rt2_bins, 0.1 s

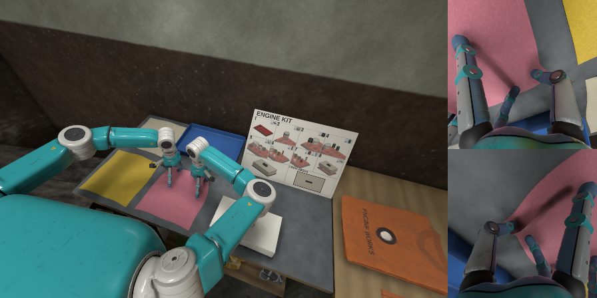R 487 -187 13, 4 -1 -100, -6 100 -1, 22, tips 0 -20 124, 95 0 110, 0 15 123, -96 0 108. L 510 -46 13, 5 1 -100, -13 99 0, 29, tips 0 27 123, 92 0 112, 0 -15 123, -95 0 110. Base. Camera -24 -373 782, 68 12 -72, 20 -98 3

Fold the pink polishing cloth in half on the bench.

0 128 129 129 128 128 128 221 128 128 128 128 128 128 128 127 128 128 128 128 128 127 128 128 128 128 206 128 128 128 128 128 128 128 128 128 128 128 128 128 128 128
